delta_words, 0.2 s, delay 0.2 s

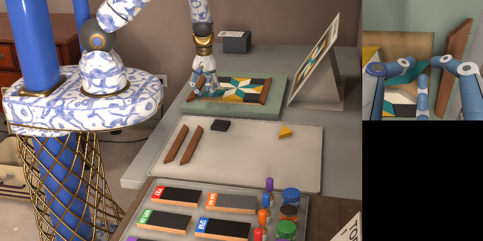R 44 754 1657, 0 100 0, -71 0 70, 27, tips 0 -21 146, 19 11 146, -18 11 146. Base. Camera 1594, -3 46 88, 100 7 0

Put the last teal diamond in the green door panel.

R right 13 down 1 away 13 cw 4 close 6t500502499i497499499m504498499 B500500500
